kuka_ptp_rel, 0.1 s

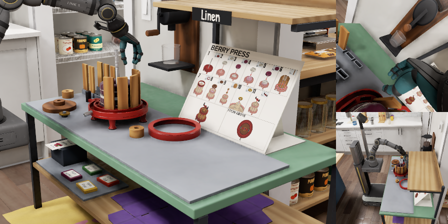R joints -10 23 -29 85 30 43 -32, 580 -79 202, -4 0 -100, 100 3 -4, 26, tips 12 20 104, 18 59 106, 3 58 105. Torso joints 494. Base. Camera -362 -1557 558, 57 76 -30, 80 -60 0

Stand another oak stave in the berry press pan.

PTP_REL {A1 -3.28, A2 1.30, A3 -0.79, A4 -1.50, A5 -1.86, A6 0.09, A7 4.30}
GRIP(26.6)
